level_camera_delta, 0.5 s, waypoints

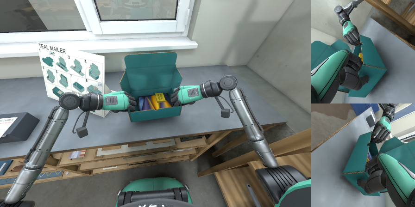R 114 395 323, -20 91 35, -98 -15 -15, 5, tips 15 34 124, 22 53 125, 4 55 125, -13 57 120, -27 55 109. L -114 388 289, 23 88 42, -96 29 -7, 5, tips 15 -33 124, 21 -54 123, 3 -53 126, -12 -56 121, -27 -55 109. Base. Head -4 41. Camera 1255, 1 77 64, 100 -1 0

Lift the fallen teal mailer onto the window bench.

R498498497501500501495t504524491i498489496m500494497r500496498l500500500 L502498498501500500495t502478492i499504497m501510494r501505498l500500500 B506499500
